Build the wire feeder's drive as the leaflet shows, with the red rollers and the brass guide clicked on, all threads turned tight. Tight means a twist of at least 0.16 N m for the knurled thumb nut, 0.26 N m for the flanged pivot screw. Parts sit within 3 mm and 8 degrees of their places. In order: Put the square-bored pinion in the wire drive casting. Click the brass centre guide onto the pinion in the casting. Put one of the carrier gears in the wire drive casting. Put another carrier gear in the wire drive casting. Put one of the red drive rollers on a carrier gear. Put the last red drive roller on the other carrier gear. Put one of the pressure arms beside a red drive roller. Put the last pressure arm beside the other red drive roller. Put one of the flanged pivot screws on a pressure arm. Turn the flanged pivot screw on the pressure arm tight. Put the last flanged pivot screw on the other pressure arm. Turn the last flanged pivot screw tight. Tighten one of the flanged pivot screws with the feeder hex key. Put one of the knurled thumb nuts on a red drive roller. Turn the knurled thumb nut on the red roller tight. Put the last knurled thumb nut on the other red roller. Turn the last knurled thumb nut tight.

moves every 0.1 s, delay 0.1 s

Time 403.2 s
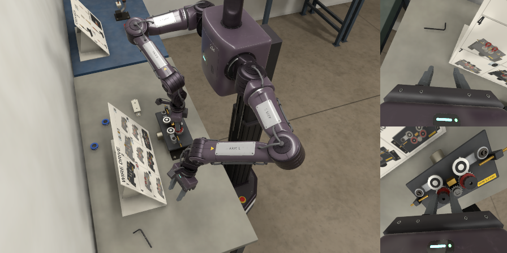C551 R485780478500600500525500597028e443682531 L483777387464590476443500582050e570680374

R501500501500558500500e500502500
R501500501500557500500e501500498
R501500501500557500500e500499499
R501500501500558500500e500499499
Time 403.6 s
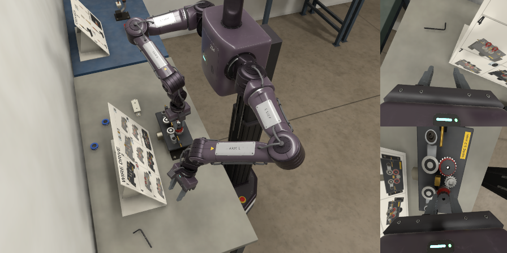C551 R485780478500600500591500542028e443682531 L483777387464590476443500582050e570680374

R501500501500558500500e500502500
R501500501500558500500
R501500501500554500510e500513504
R500500501500533500500
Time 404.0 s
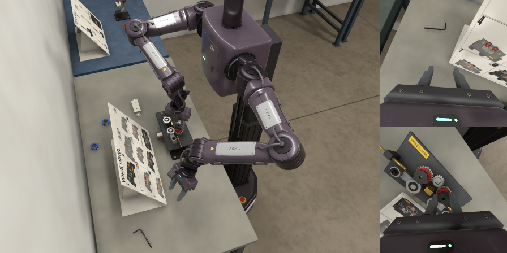C551 R485780478500600500590500456028e443684531 L483777387464590476443500582050e570680374

R500500501500511500500
hold
R501500501
hold
hold
